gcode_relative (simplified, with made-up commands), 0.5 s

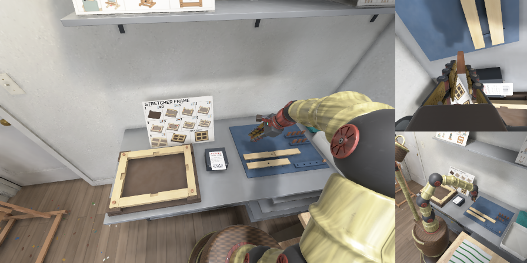R 569 -115 983, 31 24 -92, -94 21 -26, 19. Base. Camera 54 189 1611, 66 0 -75, -1 -100 0

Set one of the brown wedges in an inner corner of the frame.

G91 G1 X-23.4 Y140.8 Z-0.8 A-16.3 B3.2 C29.8 S0.2
